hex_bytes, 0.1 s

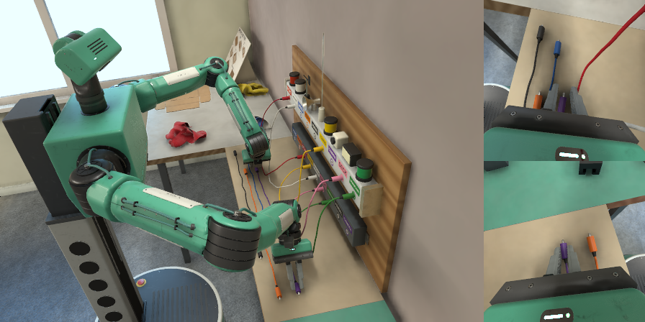R 66 897 672, 7 82 -57, -99 0 -12, 13. L -34 892 1287, -8 82 57, 99 1 13, 24. Base. Camera 913, -6 56 83, 99 10 0

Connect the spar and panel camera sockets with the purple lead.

800800800800800800FFF7B18047CB800800800C75800800800
